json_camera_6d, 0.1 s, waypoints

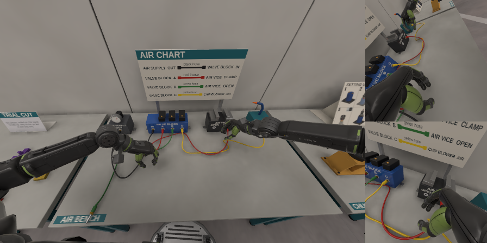R 229 71 653, -42 65 64, -3 -71 70, 28, tips 15 25 124, 24 68 125, 7 68 125, -10 40 66, -22 39 59. L -154 192 554, 3 84 54, -88 28 -39, 27, tips 16 -26 124, 24 -68 126, 6 -68 126, -10 -40 66, -21 -39 60. Base. Camera 629, 0 -71 -70
{"right": {"position": [0.229, 0.071, 0.653], "rotation": [-0.908, -0.274, -0.316, -0.032, -0.709, 0.704], "gripper": 0.028, "thumb": [0.015, 0.025, 0.124], "index": [0.024, 0.068, 0.125], "middle": [0.007, 0.068, 0.125], "ring": [-0.010, 0.040, 0.066], "little": [-0.022, 0.039, 0.059]}, "left": {"position": [-0.154, 0.192, 0.554], "rotation": [0.477, 0.462, -0.748, -0.878, 0.279, -0.388], "gripper": 0.027, "thumb": [0.016, -0.026, 0.124], "index": [0.024, -0.068, 0.126], "middle": [0.006, -0.068, 0.126], "ring": [-0.010, -0.040, 0.066], "little": [-0.021, -0.039, 0.060]}, "base": [0.000, 0.000, 0.000]}

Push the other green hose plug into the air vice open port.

{"right": {"position": [0.230, 0.071, 0.653], "rotation": [-0.906, -0.281, -0.316, -0.027, -0.707, 0.707], "gripper": 0.027, "thumb": [0.015, 0.025, 0.124], "index": [0.024, 0.068, 0.125], "middle": [0.007, 0.068, 0.126], "ring": [-0.010, 0.041, 0.065], "little": [-0.022, 0.039, 0.060]}, "left": {"position": [-0.163, 0.210, 0.542], "rotation": [0.204, 0.582, -0.787, -0.979, 0.107, -0.174], "gripper": 0.027, "thumb": [0.015, -0.026, 0.124], "index": [0.024, -0.068, 0.126], "middle": [0.007, -0.068, 0.126], "ring": [-0.010, -0.040, 0.066], "little": [-0.021, -0.039, 0.060]}, "base": [0.000, 0.001, -0.001]}
